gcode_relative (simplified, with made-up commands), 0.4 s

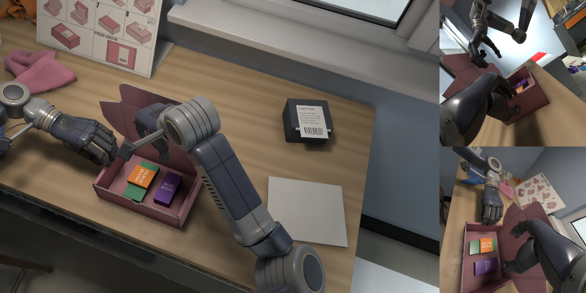R 476 24 192, 3 4 -100, 54 84 5, 64, tips 15 7 124, 24 86 125, 6 87 125, -10 40 66, -21 39 59. L 448 162 72, 3 -54 -84, -4 84 -54, 23, tips 15 -28 124, 21 -66 125, 4 -66 125, -12 -67 121, -27 -68 109. Base. Camera 122 -223 807, 55 16 -82, 38 -92 8

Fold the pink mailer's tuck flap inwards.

T1 G91 G1 X4.8 Y-8.4 Z38.3 A3.2 B1.0 C-8.7 S54.2
T1 M100 (thumb) 0.0 5.1 0.0
T1 M100 (index) 0.0 -5.2 0.0
T1 M100 (middle) 0.1 -5.6 -0.1
T2 G91 G1 X0.0 Y0.0 Z0.0 A0.0 B0.0 C0.0 S19.8
T2 M100 (index) 0.1 -1.1 0.3
